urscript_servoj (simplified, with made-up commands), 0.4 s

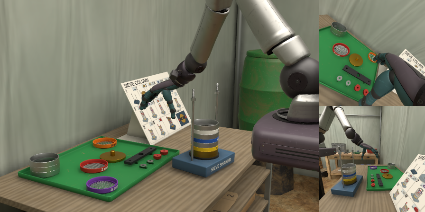R joints 3 37 -23 109 -70 -28 62, 579 -136 208, 14 1 -99, 99 1 14, 96, tips 15 -18 120, 21 111 121, 3 112 122, -13 113 118, -28 109 99. Torso joints 775. Base. Camera -113 1058 551, 48 -84 -23, -87 -50 0
servoj([0.0591, 0.6421, -0.4078, 1.9030, -1.2300, -0.4896, 1.0785])
rq_move(0)
set_thumb([0.015, -0.018, 0.120])
set_index([0.021, 0.111, 0.121])
set_middle([0.003, 0.112, 0.122])
set_ring([-0.013, 0.113, 0.118])
set_little([-0.028, 0.109, 0.099])
set_torso([0.775])
set_base([0.000, 0.000, 0.0000])

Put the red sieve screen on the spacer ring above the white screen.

servoj([-0.0606, 0.8564, -0.2869, 1.6535, -1.1484, -0.2099, 1.2517])
set_thumb([0.015, -0.018, 0.119])
set_middle([0.004, 0.111, 0.122])
set_little([-0.029, 0.110, 0.099])
